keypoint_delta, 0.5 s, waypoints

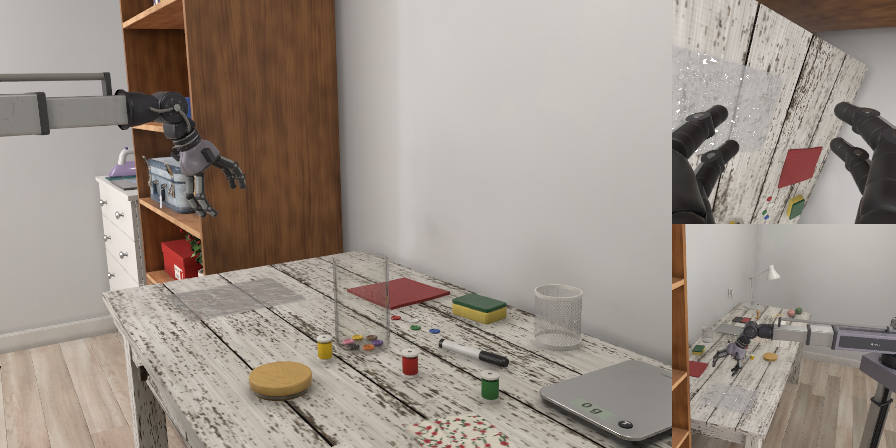R -276 232 1540, 37 87 33, 56 -50 67, 93, tips 18 -57 147, 18 52 147, -18 52 147, -18 -52 147. Camera 458, -1 20 98, 100 4 0

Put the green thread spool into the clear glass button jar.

R612486421544465577543484428t500516500i500478500m500478500r500522500
